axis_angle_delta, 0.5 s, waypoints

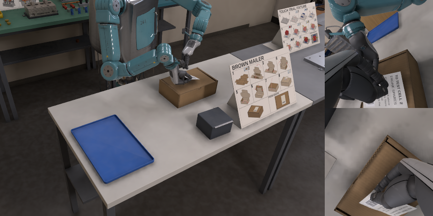R 480 -164 122, 53 79 -32, -21 -24 -95, 0, tips 15 44 123, 16 54 124, 6 45 62. L 425 -99 142, 1 -8 -100, -5 100 -8, 0, tips 15 -41 124, 22 -50 125, 4 -49 125. Base. Camera 919 -1398 905, -34 72 -60, 88 46 6

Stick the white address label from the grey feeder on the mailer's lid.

right position: 0.0 0.0 0.0; rotation: -0.90 0.21 -0.39 0.2; gripper: 0.0; thumb: 0.5 1.1 -0.4; index: 0.1 -0.9 -0.4; middle: 0.0 0.0 0.0
left position: -1.0 -1.9 -3.8; rotation: -0.97 -0.23 0.07 0.2; thumb: 0.0 -0.2 -0.1; index: -0.1 0.2 0.0; middle: 0.0 0.0 0.0
base: 0.0 0.0 0.0
